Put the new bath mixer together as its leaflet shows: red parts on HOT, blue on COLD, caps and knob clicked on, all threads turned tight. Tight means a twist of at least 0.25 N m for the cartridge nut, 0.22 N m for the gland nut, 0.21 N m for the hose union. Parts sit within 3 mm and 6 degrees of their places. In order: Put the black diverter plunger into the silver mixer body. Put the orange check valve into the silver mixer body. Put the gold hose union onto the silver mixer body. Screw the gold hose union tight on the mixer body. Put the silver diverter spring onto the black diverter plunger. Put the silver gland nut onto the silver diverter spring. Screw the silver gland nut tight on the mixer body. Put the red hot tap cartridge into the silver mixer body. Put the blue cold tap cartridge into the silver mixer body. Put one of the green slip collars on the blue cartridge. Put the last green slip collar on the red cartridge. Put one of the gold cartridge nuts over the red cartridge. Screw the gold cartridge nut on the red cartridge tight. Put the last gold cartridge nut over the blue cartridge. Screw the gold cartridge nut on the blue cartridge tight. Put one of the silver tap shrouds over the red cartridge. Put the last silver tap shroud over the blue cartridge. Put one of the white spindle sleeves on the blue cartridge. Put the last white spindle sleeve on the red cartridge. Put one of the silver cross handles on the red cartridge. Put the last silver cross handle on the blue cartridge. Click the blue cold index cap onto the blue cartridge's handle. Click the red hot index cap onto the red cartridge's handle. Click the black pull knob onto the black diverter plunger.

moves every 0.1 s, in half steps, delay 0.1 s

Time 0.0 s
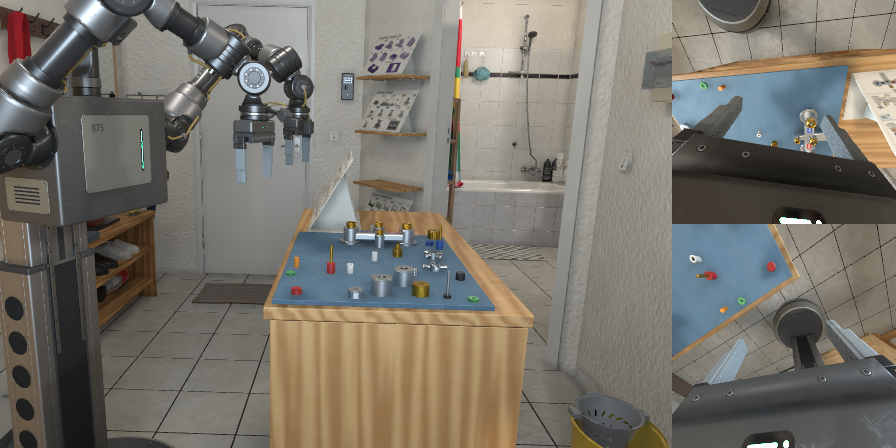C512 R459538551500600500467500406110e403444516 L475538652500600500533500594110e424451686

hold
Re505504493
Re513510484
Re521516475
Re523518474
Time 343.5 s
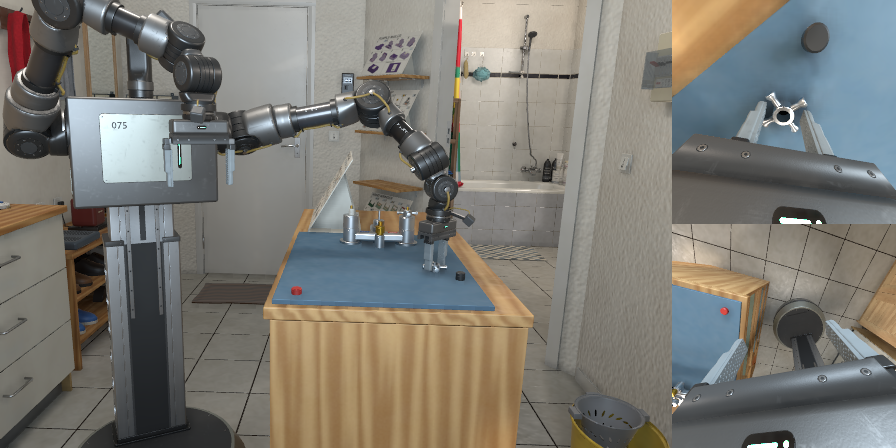C512 R435538524500600500410500456110e370448531 L572601598499600500428500430048e529494628

hold
hold
L498500500500502500460
L498500500500502500460
L498500500500500500460
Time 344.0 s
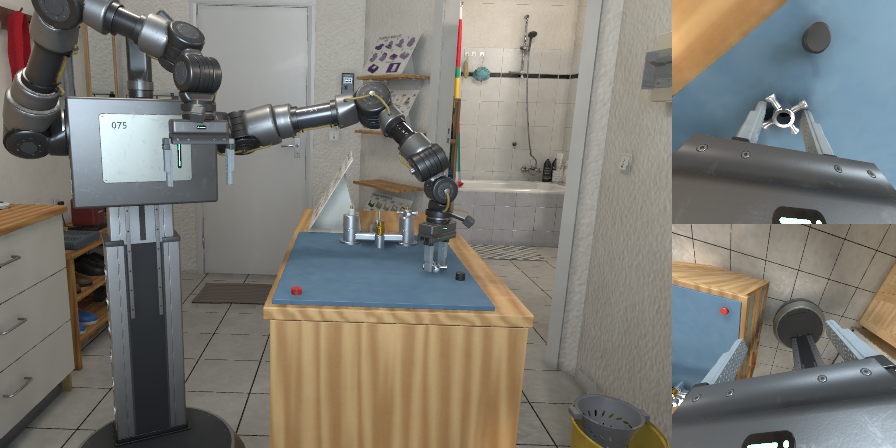C512 R435538524500600500410500456110e370448531 L572602598499600500428500430048e529495628

L500498500500500500460
L500498500500500500467
hold
hold
hold
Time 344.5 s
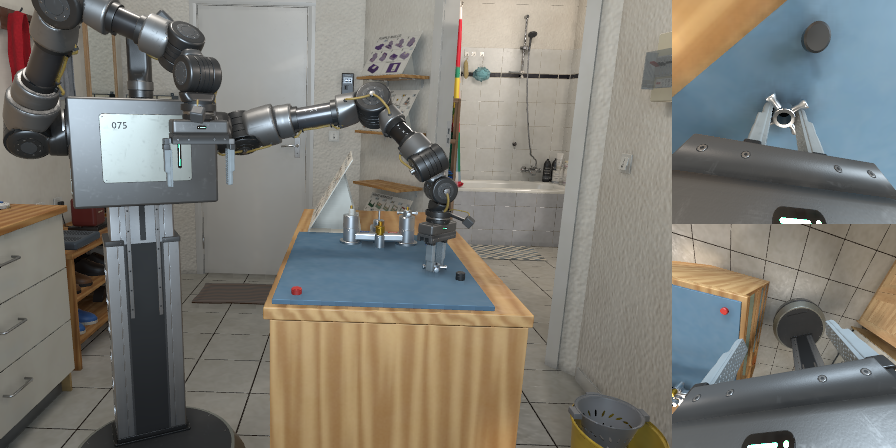C512 R435538524500600500410500456110e370448531 L572602598499600500428500431031e529495628

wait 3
L498486502
L495470505
L486454518
L474446533
L456448559
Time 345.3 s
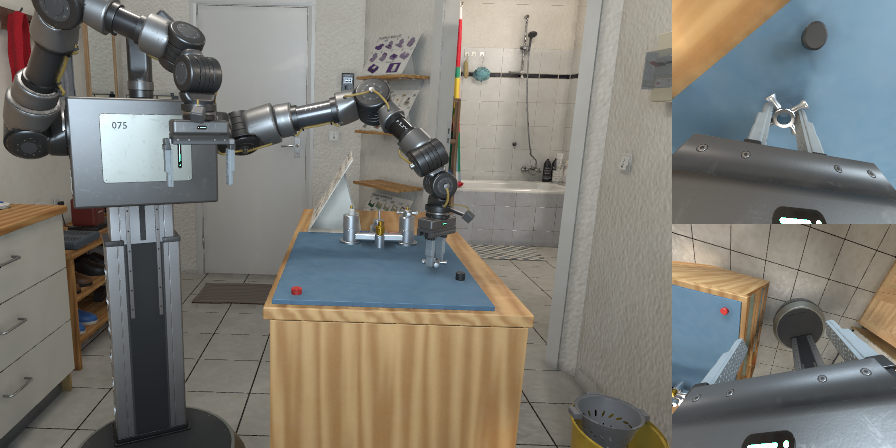C512 R435538524500600500410500456110e370448531 L572599599500600500428500431031e528491631

L443454577e480472610
L436460586e474480620
L434462586e466472608
L434462586e458458593
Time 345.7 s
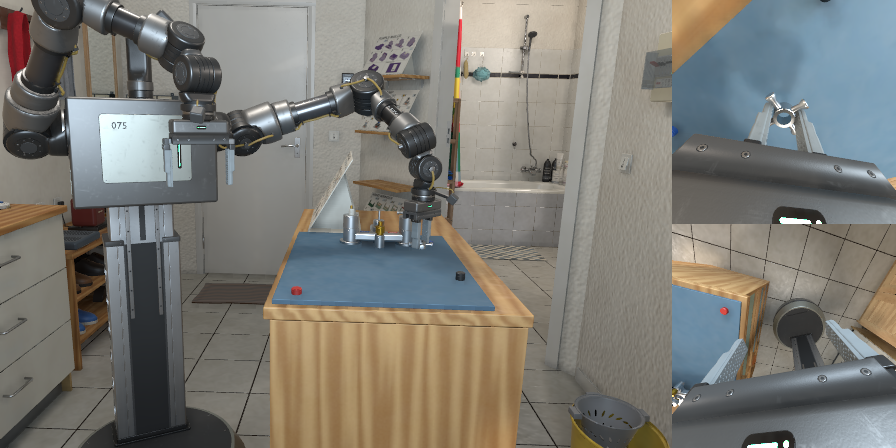C512 R435538524500600500410500456110e370448531 L562589612500600499428500431031e525486650

L432462588e449448584
L432460590e442442577
L432458592
L431458594
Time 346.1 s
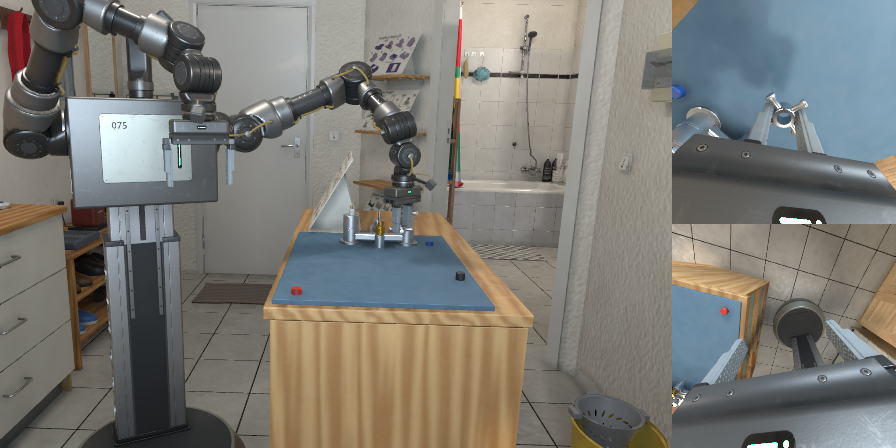C512 R435538524500600500410500456110e370448531 L550582628500600500428500431031e516477667

L434458592
L434460592
L434460590
L432460590
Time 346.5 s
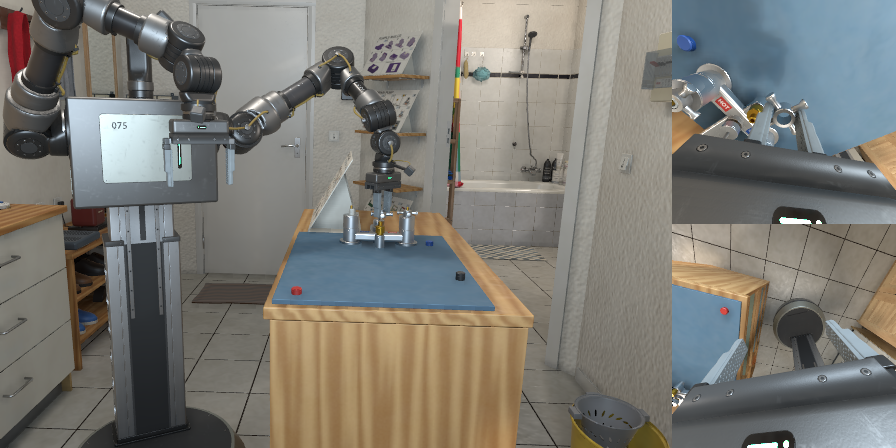C512 R435538525500600500410500456110e370448531 L538574645500600500428500431031e502466679

L432458588
L439462583
L446468574
L456480561
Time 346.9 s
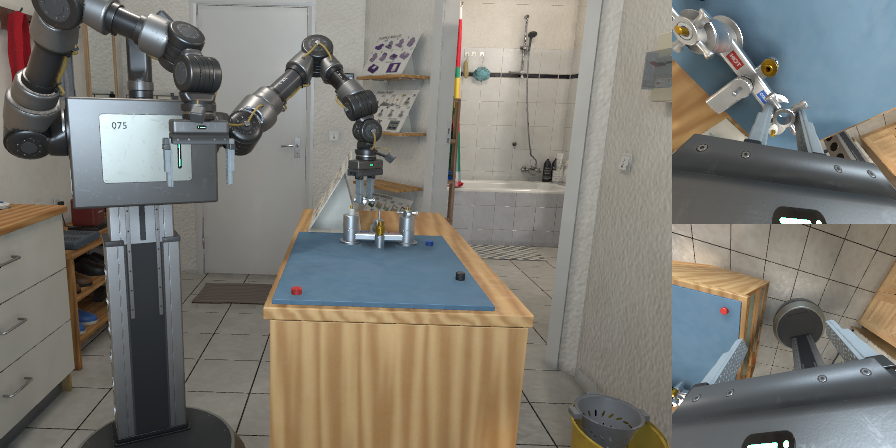C512 R435538525500600500410500456110e370448531 L525567662500600500428500431031e485457689

L464494548
L476508529
L488516517
L495516507
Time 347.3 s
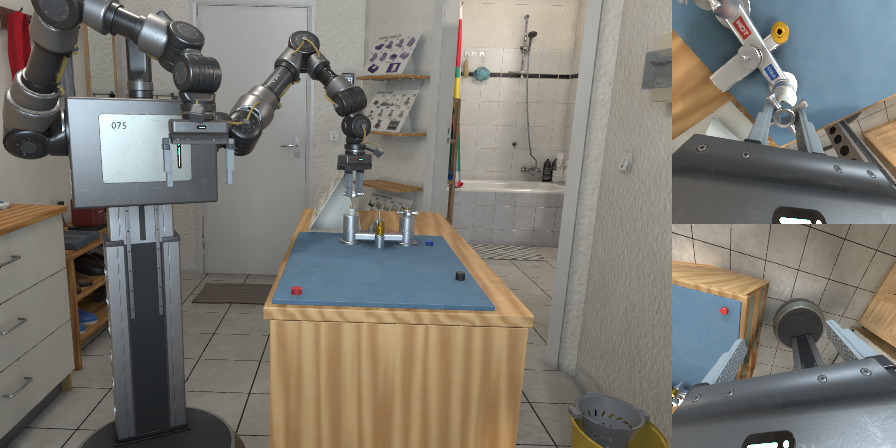C512 R434538524500600500410500456110e370448531 L519565671500600500428500431031e475454693

L500512502
hold
L498502500500498500500
hold
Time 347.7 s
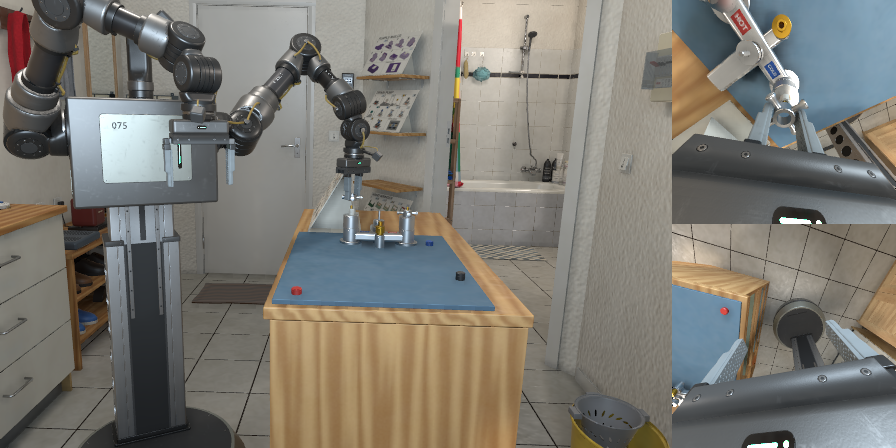C512 R435538524500600500410500456110e370448531 L518568673499600500428500431031e476456694

hold
L500500500
hold
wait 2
L498500500
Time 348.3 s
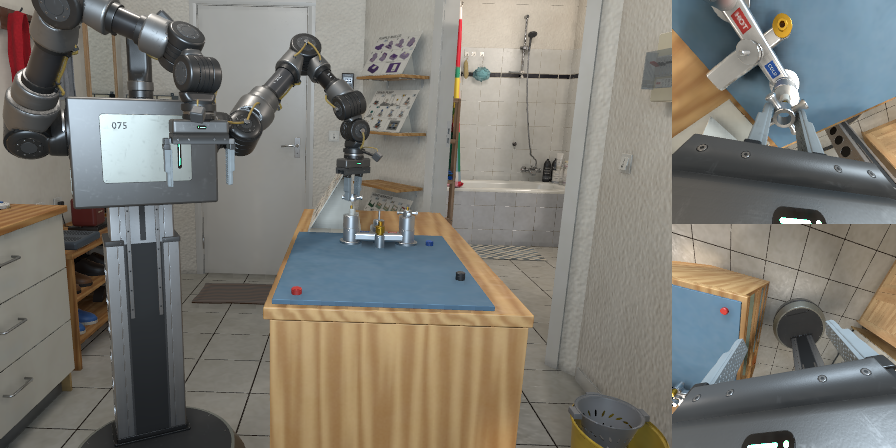C512 R435538524500600500410500456110e370448531 L518568673499600500428499430031e476456694

L498502498
L498506498
L498510498
L498512498
L500512498
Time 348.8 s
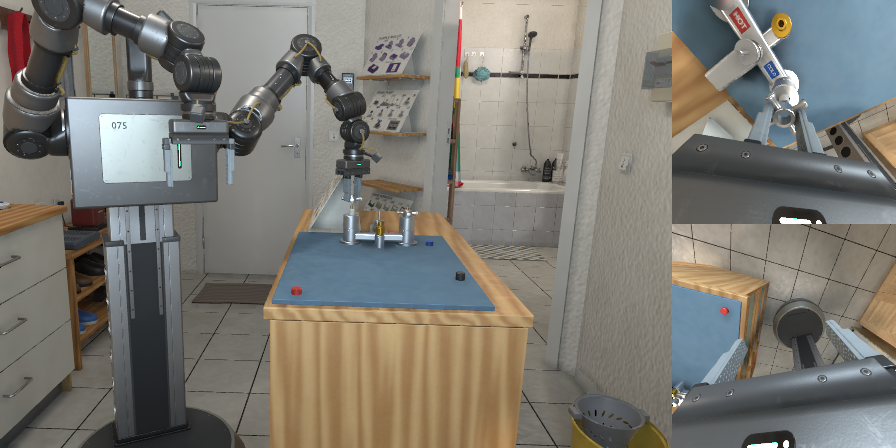C512 R435538524500600500410500456110e370448531 L517569672499600500428499430031e477457694

L500512500
L500512500
L498512500
L498512500
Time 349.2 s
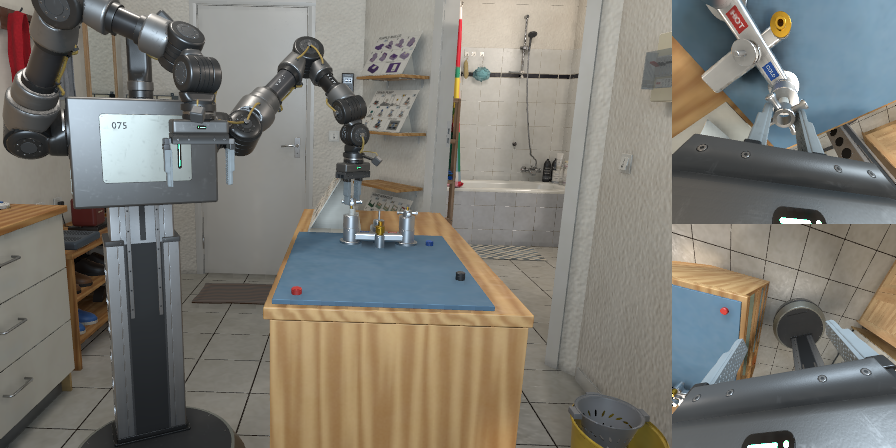C512 R435538524500600500410500456110e370448531 L518572672499600500428499430031e479458695

L498512500
L500512500
L500512500
L500512500
